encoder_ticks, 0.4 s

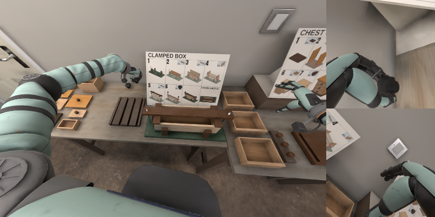R joints 1 68 9 127 50 -47 50, 493 -360 218, 57 8 -82, 81 11 58, 81, tips 13 -10 103, 18 89 104, 3 90 105. L joints 69 61 -70 71 97 -43 -11, 652 317 82, 19 20 -96, -75 67 0, 31, tips 13 -14 105, 18 -58 105, 4 -58 106. Torso joints 254. Base. Head 12 48. Camera 128 16 550, 56 14 -81, 21 -98 -2
2056,2825,2155,3491,2615,1513,2611,81,13,-10,103,18,89,104,3,90,105,2838,2745,1253,2850,3151,1556,1919,31,13,-14,105,18,-58,105,4,-58,106,254,0,0,2048,2185,2594

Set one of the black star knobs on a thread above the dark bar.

2056,2826,2155,3491,2615,1513,2611,81,13,-10,103,18,89,104,3,90,105,2869,2912,1254,3130,3101,1491,2123,16,14,-32,101,18,-47,103,4,-50,104,254,0,0,2048,2185,2594
